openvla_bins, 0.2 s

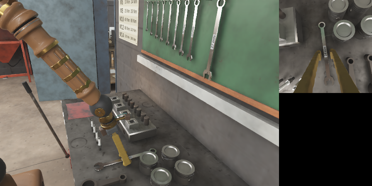R -74 314 914, 25 82 51, 40 39 -83, 42. Camera 689, 4 -91 -41

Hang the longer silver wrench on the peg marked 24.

128 129 128 127 128 129 4
